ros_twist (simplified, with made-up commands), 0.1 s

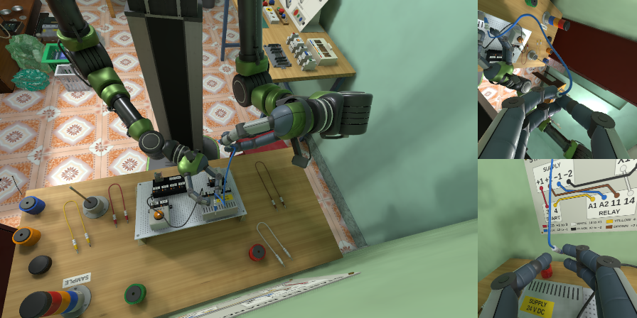R 510 142 202, 89 46 -7, 46 -89 -5, 15, tips 0 -17 145, 12 16 147, -12 16 146. L 495 169 458, 2 -87 -48, 37 -44 82, 0, tips 0 7 145, 12 -8 146, -12 0 143. Base. Camera 733 119 801, -49 16 -86, 9 99 13

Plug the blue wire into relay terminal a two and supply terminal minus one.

right_twist: {linear: {x: 0.022, y: 0.009, z: 0.001}, angular: {x: 0.00, y: 0.00, z: 0.00}}
right_gripper: {position: 0.016}
right_thumb: {thumb_x: 0.000, thumb_y: 0.000, thumb_z: 0.000}
right_index: {index_x: 0.000, index_y: 0.000, index_z: 0.000}
right_middle: {middle_x: 0.000, middle_y: 0.000, middle_z: 0.000}
left_twist: {linear: {x: 0.000, y: 0.000, z: 0.000}, angular: {x: 0.00, y: 0.00, z: 0.00}}
left_gripper: {position: 0.000}
left_thumb: {thumb_x: 0.000, thumb_y: 0.000, thumb_z: 0.000}
left_index: {index_x: 0.000, index_y: 0.000, index_z: 0.000}
left_middle: {middle_x: 0.000, middle_y: 0.000, middle_z: 0.000}
cmd_vel: {linear: {x: 0.000, y: 0.000}, angular: {z: 0.00}}
